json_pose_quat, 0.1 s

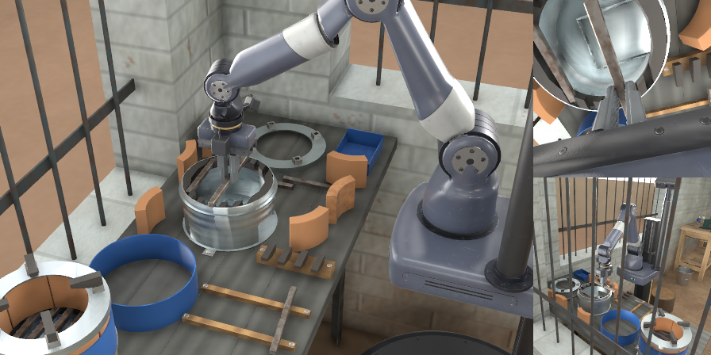R 525 98 166, 0 0 -100, -100 0 0, 12. Base. Camera -24 1280 1073, 30 -76 -57, -93 -35 -2
{"arm": {"position": [0.525, 0.098, 0.166], "rotation": [0.002, -0.707, 0.707, 0.000], "gripper": 0.012}, "base": [0.000, 0.000, 0.000]}

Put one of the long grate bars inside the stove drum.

{"arm": {"position": [0.537, 0.059, 0.151], "rotation": [0.001, -0.707, 0.707, -0.003], "gripper": 0.000}, "base": [0.000, 0.000, 0.001]}
